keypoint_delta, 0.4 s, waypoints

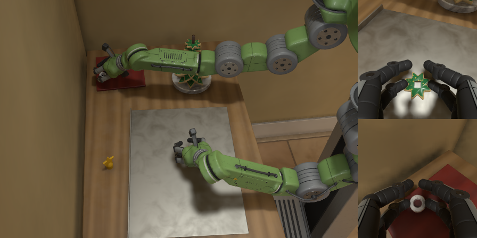R -293 1108 1137, -66 64 40, 51 0 86, 7, tips 18 -13 145, 18 10 144, -18 20 146, -18 -20 146. L 36 1121 785, -29 64 72, 93 0 37, 16, tips 18 17 145, 18 -16 145, -18 -23 147, -18 26 147. Base. Camera 2013, 1 78 63, 100 -1 0

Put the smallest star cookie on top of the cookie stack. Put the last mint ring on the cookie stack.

R543438501495500483486500478i500499500m500492498r500508498 L499476500507501502499501499t500501500i500499501m500506498r500494498 B500500500
